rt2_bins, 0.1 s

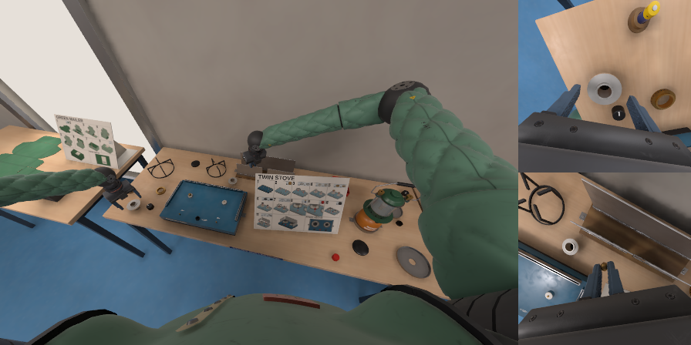R 795 -12 172, 22 11 -97, 41 -91 -1, 12. L 674 647 61, 1 -1 -100, 72 -69 1, 84. Base. Head -4 49. Camera 144 0 859, 65 -5 -76, -7 -100 0

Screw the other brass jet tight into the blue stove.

0 116 145 123 128 128 120 255 128 128 128 128 128 128 60 128 128 128 128 128
